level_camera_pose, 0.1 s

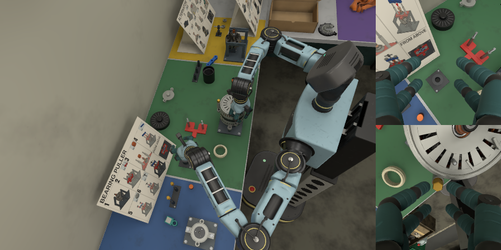R 132 1019 576, 5 100 -7, 83 0 55, 21, tips 19 -19 131, 19 19 131, -19 19 131, -19 -19 131. L -145 962 409, -39 74 54, 81 0 58, 47, tips 19 32 131, 19 -32 131, -19 -32 131, -19 32 131. Base. Camera 1198, -11 88 47, 99 12 0
R533755394505600493583500555021t500500500i500500500m500500500r500500500 L464741352461574554581500558047t500500500i500500500m500500500r500500500 B500500500

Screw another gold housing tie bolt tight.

R535755396508600497537500593020
